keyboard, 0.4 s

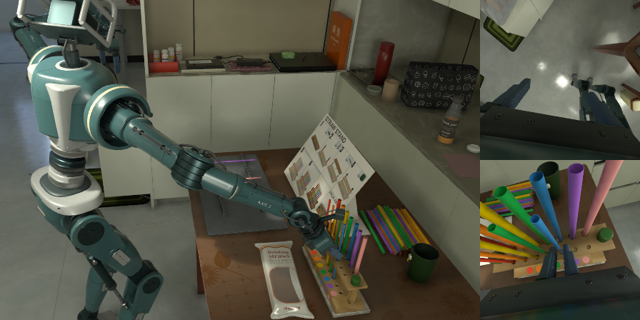R 313 871 949, 64 76 13, 20 0 -98, 14. L -518 670 1821, 0 100 0, 66 0 -75, 110. Base. Camera 1766, 2 52 85, 100 -4 0

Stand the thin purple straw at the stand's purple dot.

R> a11 r2 s2
